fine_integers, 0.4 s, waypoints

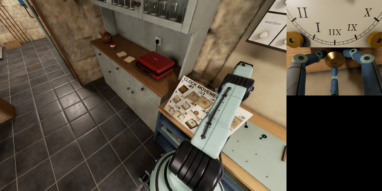R 69 -703 877, -1 0 -100, 79 -61 -1, 47, tips 0 -29 146, 28 17 147, -28 17 146. Base. Camera 32 160 1529, 51 -42 -75, -64 -77 0
6939,-70305,87698,-28200,-13787,158,4673,0,-2946,14597,2763,1689,14657,-2759,1669,14597,0,0,0

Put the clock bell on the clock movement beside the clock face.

6811,-70458,87698,-28224,-13669,101,3221,0,-1983,14279,1293,1032,14203,-1378,993,14108,0,5,-5
